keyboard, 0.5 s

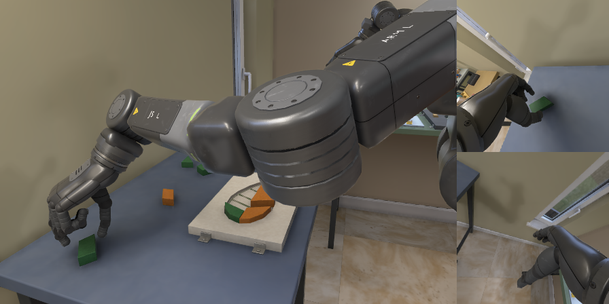R 399 132 1131, 0 100 0, -76 0 65, 96, tips 15 -12 123, 21 106 124, 4 106 125, -13 107 122, -28 104 102. L -255 300 461, -3 100 -1, 92 3 40, 26, tips 15 -18 124, 15 -75 126, 7 -44 74, -10 -40 66, -22 -39 59. Camera 1201, -1 33 94, 100 3 0

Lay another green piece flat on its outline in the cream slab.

L> d1 s1 x1
